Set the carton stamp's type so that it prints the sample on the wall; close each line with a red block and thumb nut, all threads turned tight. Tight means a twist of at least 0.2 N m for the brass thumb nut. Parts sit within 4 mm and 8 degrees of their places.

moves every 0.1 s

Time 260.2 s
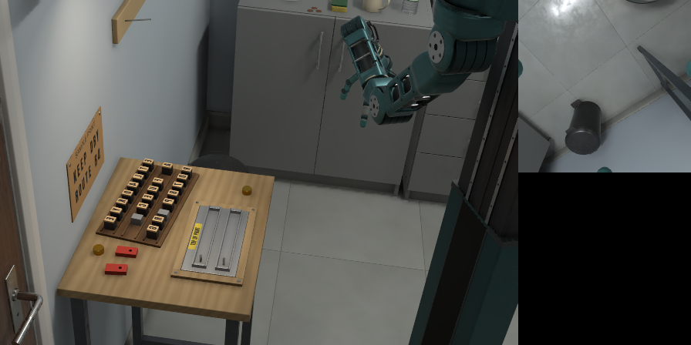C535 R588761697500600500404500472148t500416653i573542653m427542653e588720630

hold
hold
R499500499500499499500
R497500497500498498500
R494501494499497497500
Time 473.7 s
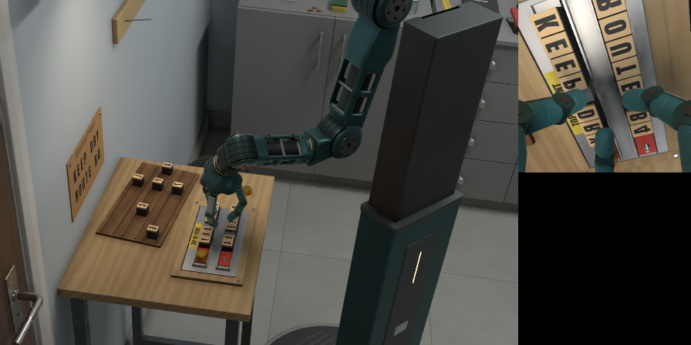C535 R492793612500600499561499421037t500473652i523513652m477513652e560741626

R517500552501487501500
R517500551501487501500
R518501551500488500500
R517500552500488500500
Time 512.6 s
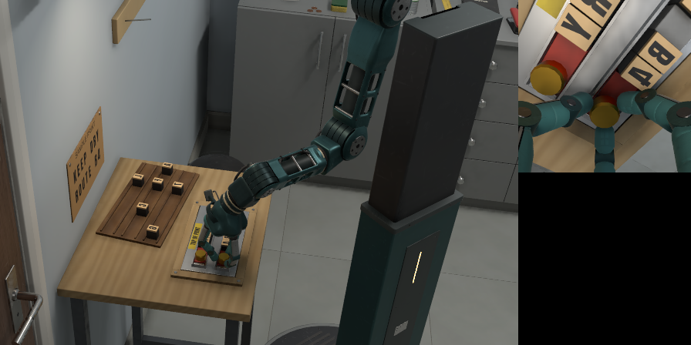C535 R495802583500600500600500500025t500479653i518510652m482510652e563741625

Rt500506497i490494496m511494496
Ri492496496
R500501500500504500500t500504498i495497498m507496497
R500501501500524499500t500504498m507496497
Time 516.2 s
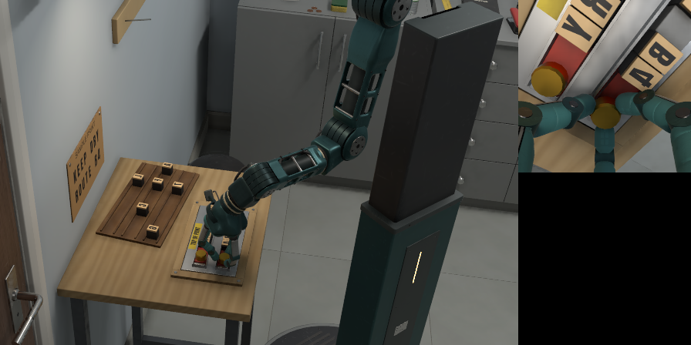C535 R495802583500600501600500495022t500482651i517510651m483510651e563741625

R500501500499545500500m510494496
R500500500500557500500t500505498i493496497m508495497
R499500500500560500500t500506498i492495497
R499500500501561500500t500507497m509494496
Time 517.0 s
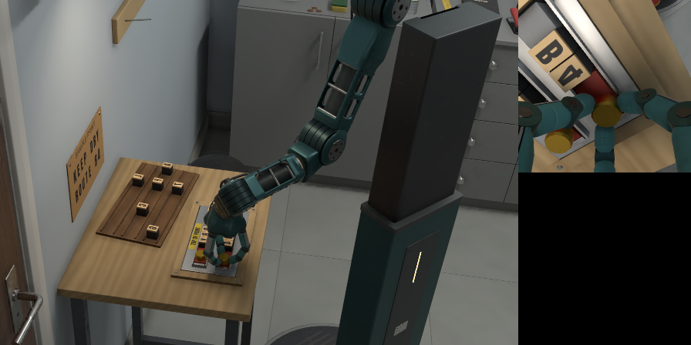C535 R495802583500600500534500406024t500481652i519511652m483510651e548735611

R501499501500455500500t500497500i500500499m497502500
R501499501500443500500
R500499500500441500500t500498501i500500501m498501501
R500501500500441500500t500498501i498499501
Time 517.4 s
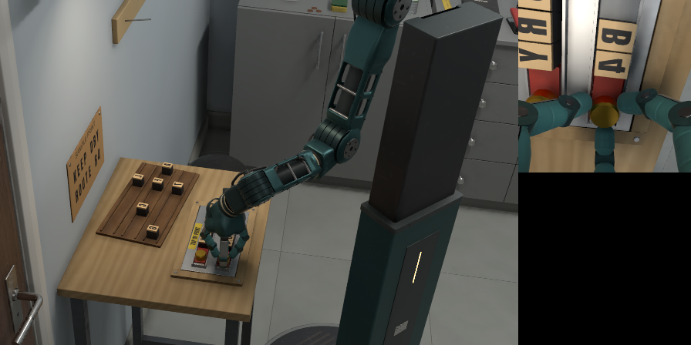C535 R495802583501600500591500459028t500478652i519511652m480511652e558739619

R500502500499445500500m499501501
R500501500499464501500t500501500i499500500m501500500
R499500501t500505499i497498499m506497498
Rt500508497i493496496m510494496
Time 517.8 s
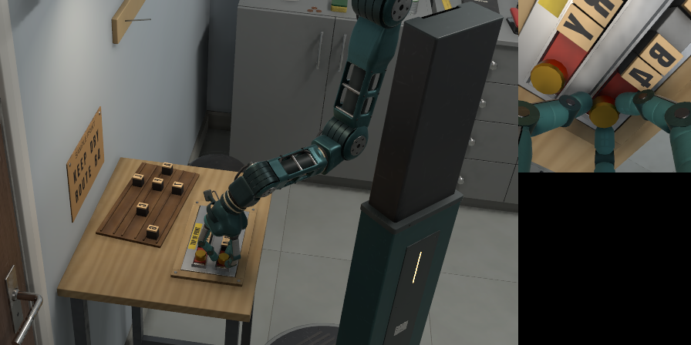C535 R495802583500600500600500500024t500479652i517510652m482510652e563741625

Rt500508496i491495495m511494495
R499501500500500500500t500507497
Rt500513494i484491491m516491491
R499501500500502500500t500519491i476486485m524486485
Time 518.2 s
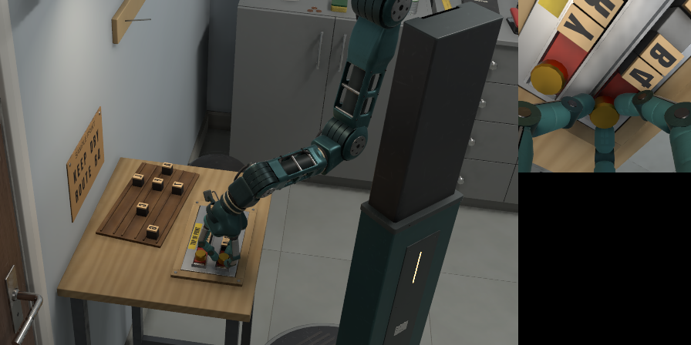C535 R495802583500600501600500500021t500481651i516509651m483510651e563741625

R499502500499504500500
R499502500499505500500
R500501501500509500500t500518491
R500501501500517500500
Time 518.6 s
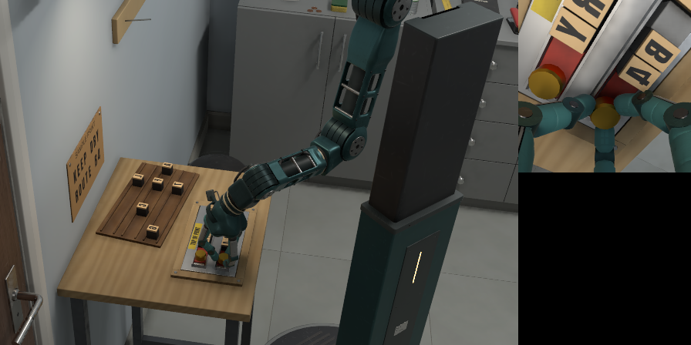C535 R495802583500600501599500490019t500482651i516509651m484509651e562741624

R500501501500523500500i476486484
R500501500500526500500
R500501500500521500500
R499501500500511500500
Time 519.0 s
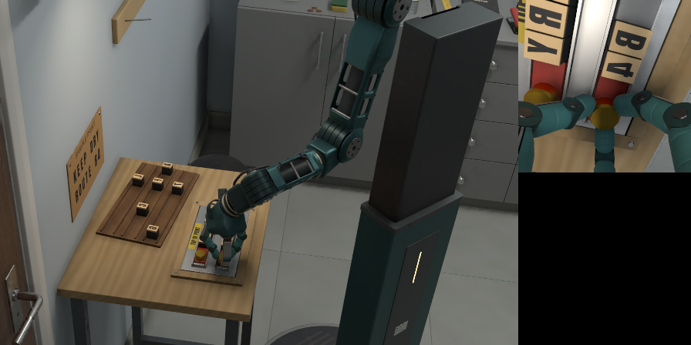C535 R495802583499600500592501460019t500482651i515509651m484509651e560740621

hold
hold
R499501499500511500500
R499501499500522500500
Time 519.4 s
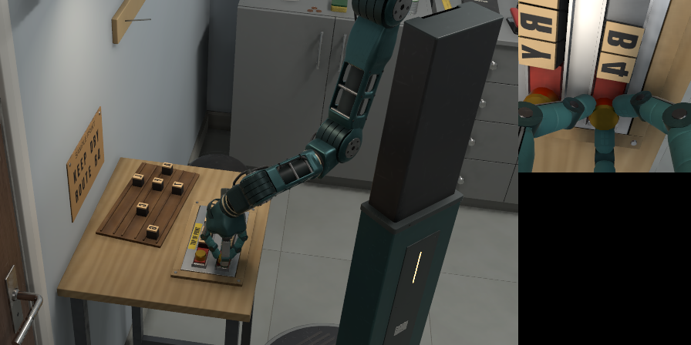C535 R495803583500600500587500452019t500482651i515508651m484509651e559740620

R498501499500526500500i478487486m524487485
R498501499500525500500
R498501499500517500500
R499501499
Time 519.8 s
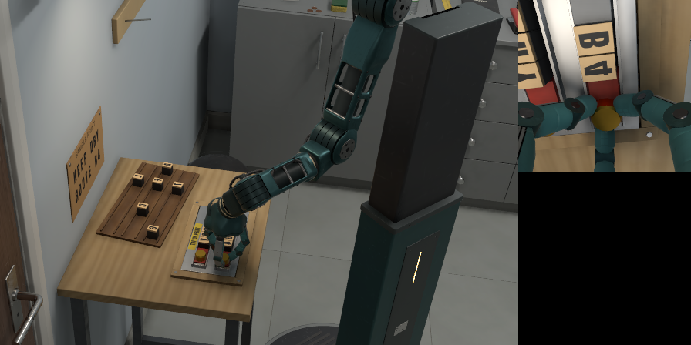C535 R495803583499600500572500430020t500483651i516509651m483510651e555738617

hold
Rm525487484
R500501499500504499500m526487484
R500501499500512499500i476487486m526487484
R500501499500522500500i476487486m526487484
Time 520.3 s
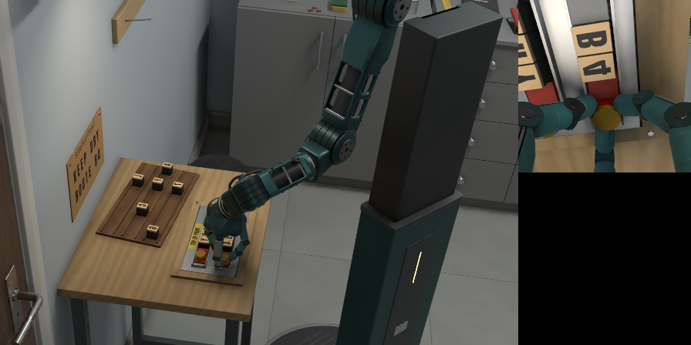C535 R495803583500600500568500427020t500483651i516509651m483510651e554738616

R500501499500527500500i476487485m526487484
R499501498500526500500t500515492i477488485m527486483
R498501500500518499500t500517491i476488485m527487483
Ri476488485m526487483
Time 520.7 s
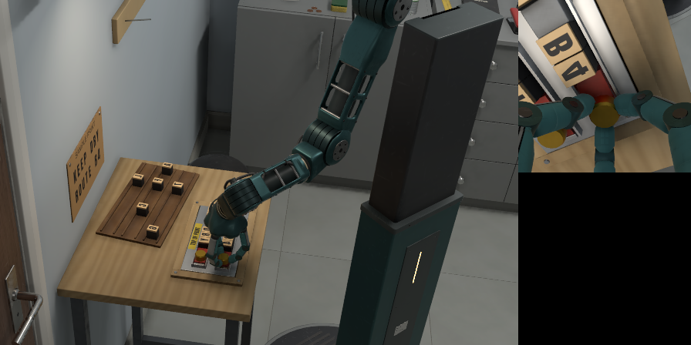C535 R495802582499600500542500409019t500482651i516509651m485509651e550736612

R500501501i475488484m524489485
Ri475487484m523489485
Rt500513494i480490489m518492490
Rt500504498i493496497m506497497
R501500500t500499500i501500500m499500500
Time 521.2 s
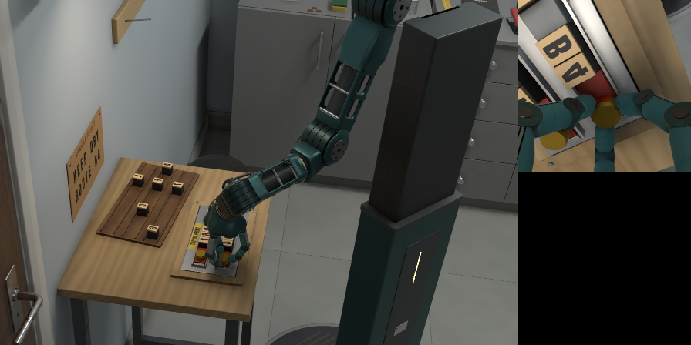C535 R495802583500600500541500409020t500482651i517510652m485509651e550736612

Rt500499500
Rt500498500i501501500m499501500
R500500500t500498500i501501500m498501500
Rt500497500i502501500m498501500
Rm498501500
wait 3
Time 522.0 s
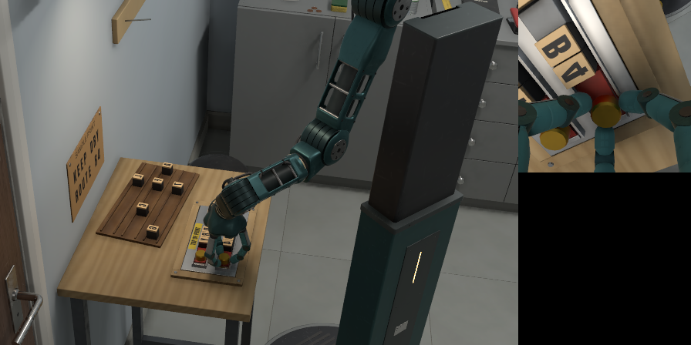C535 R495802583500600500540500408028t500478651i520512652m481511651e549736612

R501499500500479500500t500501500i499499500m501499500
R501498500500458500500
R501499501500448500500t500500501i499500500m500500501
R501499501500447500500i499499500
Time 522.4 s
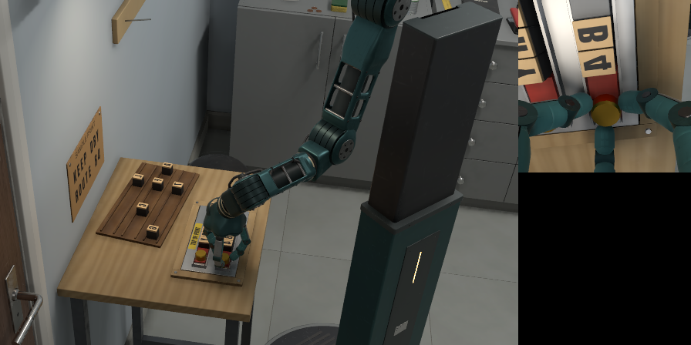C535 R495802582501600500578499438027t500479651i520511652m482510651e556739617

R501501501500448501500t500502501i496498500m502499501
R500502501499452501500t500503501m503498501
R499502500499470501500t500504500i496498500
Rt500502499i497498499m504498498
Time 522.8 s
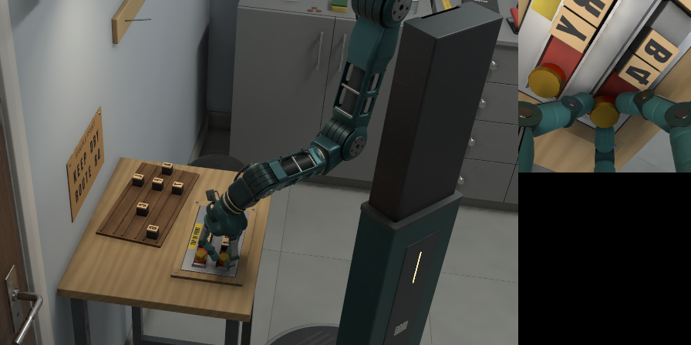C535 R495802583500600500600500496024t500480653i517510652m482510653e563741625

R499502500500501500500t500510495i487492493m515491491
R499503500500506500500t500518491i477487486m524486484
R499502500500514500500t500520489i475486483m528484481
R499502500500521500500i476486485
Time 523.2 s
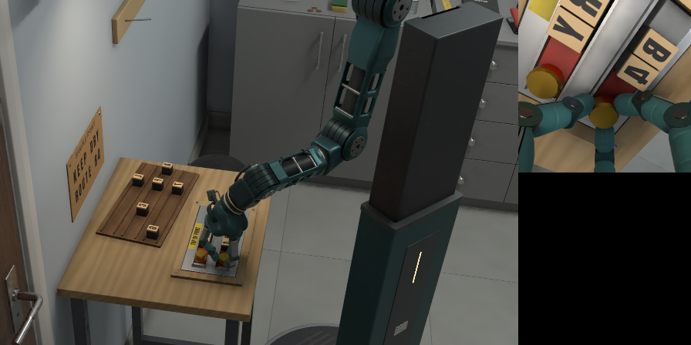C535 R496802583500600500599500488021t500481652i516509651m482510653e562741624

R498501500500526500500
R499501500501525500500t500518490
R500501500501516500500t500517491
hold
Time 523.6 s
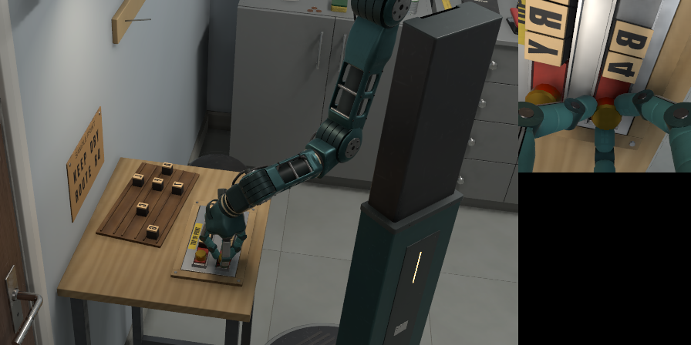C535 R495803583500600500592500460019t500484650i516509651m483510652e559740621

hold
R501501499500512500500
R501501499500522500500
R501501499500526500500
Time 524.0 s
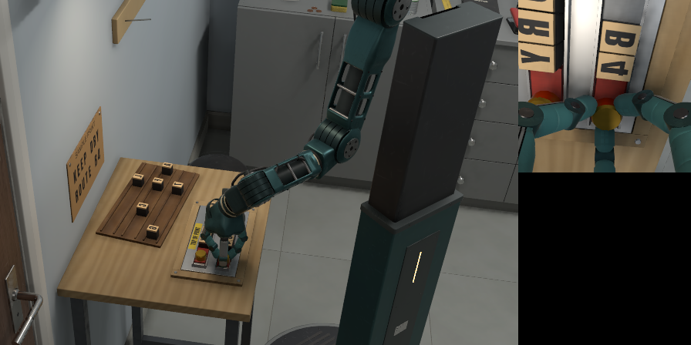C535 R495803583500600500585500447019t500484651i516509651m483510652e557739619

R501501498500525500500i476488486m526486483
R500501498500517500500i477488486
Ri477488486m527486482
R500501499500503500500i477489486m527486482
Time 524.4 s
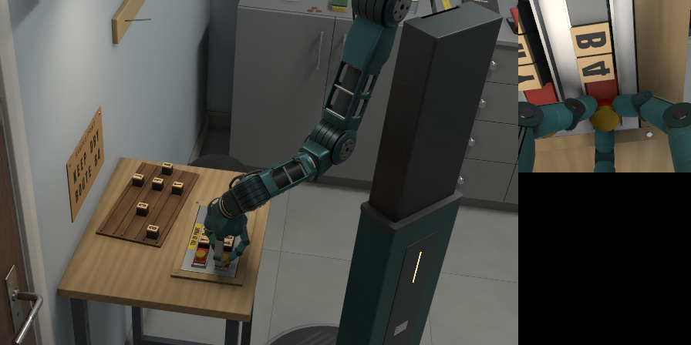C535 R495803583500600500571500429019t500484650i515509651m483510652e555738616

Ri477489486m527486482
Rt500512494i482491490m521489487
R500500499t500504498i494497497m508496496
R500499499t500499500i501500500m500500501
Rt500499500i501501500m499500500
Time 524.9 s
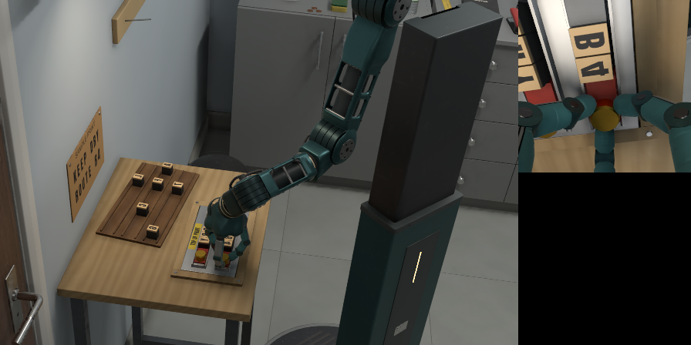C535 R495802583500600500570500429022t500482651i516509651m481511653e555738616

Rt500498500i502501500m499501500
Rt500498500i501501500m498501500
Rt500498500i502501500m498501500
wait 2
Rt500498500i501501500
Rt500497501i502501501m499501500
Rt500497501i502501501
